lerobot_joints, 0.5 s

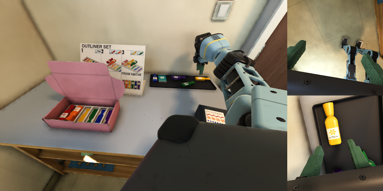R joints 116 81 -71 34 -117 95 94, 302 -865 88, -17 -20 -96, -60 80 -6, 48. L joints 136 75 -77 129 -70 108 -123, 363 339 185, 0 0 -100, 0 -100 0, 110. Torso joints 343. Base. Head -52 40. Camera 188 -67 434, 48 -60 -64, -78 -62 0
{"right_j1.pos": 115.9, "right_j2.pos": 81.3, "right_j3.pos": -70.7, "right_j4.pos": 34.3, "right_j5.pos": -117.0, "right_j6.pos": 94.7, "right_j7.pos": 94.2, "right_grip.pos": 44, "left_j1.pos": 135.7, "left_j2.pos": 75.4, "left_j3.pos": -77.3, "left_j4.pos": 128.8, "left_j5.pos": -69.9, "left_j6.pos": 107.9, "left_j7.pos": -123.0, "left_grip.pos": 100, "t1.pos": 343.5, "forward.pos": 0.0, "left.pos": 0.0, "turn_left.pos": 0.0, "pan.pos": -51.6, "tilt.pos": 39.9}

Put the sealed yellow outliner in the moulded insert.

{"right_j1.pos": 117.9, "right_j2.pos": 77.8, "right_j3.pos": -70.7, "right_j4.pos": 27.3, "right_j5.pos": -121.5, "right_j6.pos": 93.2, "right_j7.pos": 94.0, "right_grip.pos": 44, "left_j1.pos": 135.7, "left_j2.pos": 75.4, "left_j3.pos": -77.3, "left_j4.pos": 128.7, "left_j5.pos": -69.9, "left_j6.pos": 107.9, "left_j7.pos": -123.0, "left_grip.pos": 100, "t1.pos": 343.5, "forward.pos": 0.1, "left.pos": -0.1, "turn_left.pos": 0.0, "pan.pos": -51.6, "tilt.pos": 39.9}
